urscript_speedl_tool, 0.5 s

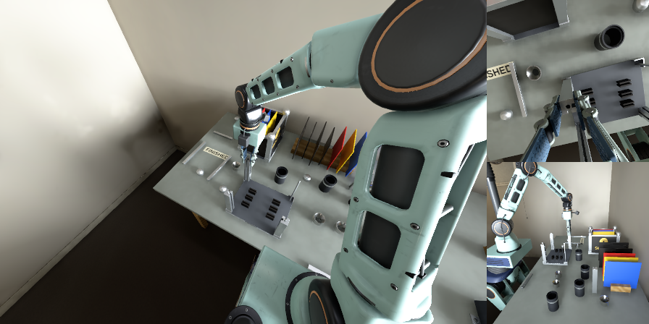R 20 516 415, 0 100 1, 88 0 -47, 23. Base. Head 28 52. Camera 698, 0 79 62, 100 0 0

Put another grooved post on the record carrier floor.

speedl(in_tool([0.000, 0.000, 0.035, 0.00, 0.00, 0.00]), a=5)
rq_move(255)
set_base([0.000, 0.000, 0.000])
set_head([0.00, 0.00])
